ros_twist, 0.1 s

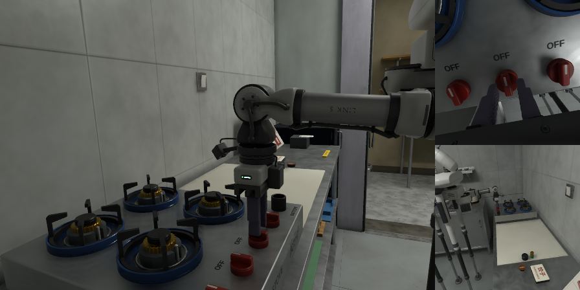R 529 403 132, 1 1 -100, 1 -100 -1, 28. Base. Camera 372 864 372, 44 -88 -18, -90 -44 -5

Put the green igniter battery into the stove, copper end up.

twist: {linear: {x: 0.033, y: -0.131, z: 0.171}, angular: {x: 0.00, y: 0.00, z: 0.00}}
gripper: {position: 0.042}
cmd_vel: {linear: {x: 0.000, y: 0.000}, angular: {z: 0.00}}
